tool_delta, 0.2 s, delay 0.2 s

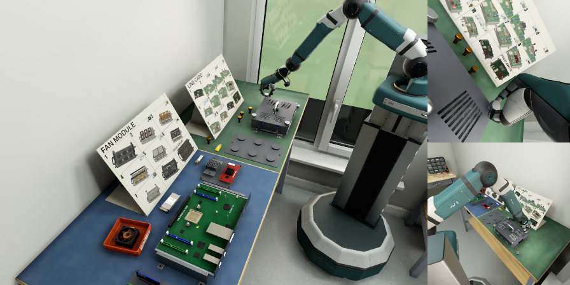R 298 761 1408, 7 97 21, -95 0 32, 10, tips 15 30 124, 15 64 125, 7 45 63. Base. Camera 832, 0 62 79, 100 0 0

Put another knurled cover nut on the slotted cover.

R500500502500501501490t501510497i501491497m500500500 B500500500
